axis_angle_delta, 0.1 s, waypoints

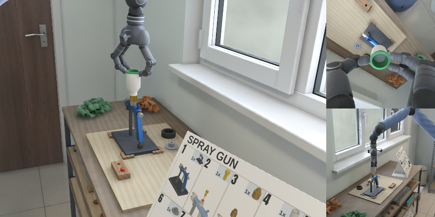R 759 -27 290, -1 6 -100, -42 90 6, 43, tips 0 -36 160, 15 29 159, -15 30 159. Camera 152 -1059 603, 55 76 -35, 82 -58 3

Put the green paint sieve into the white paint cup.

position: 0.1 0.0 -0.2; gripper: 4.6; thumb: 0.0 -0.2 0.2; index: 0.0 0.1 0.0; middle: 0.0 0.1 0.0
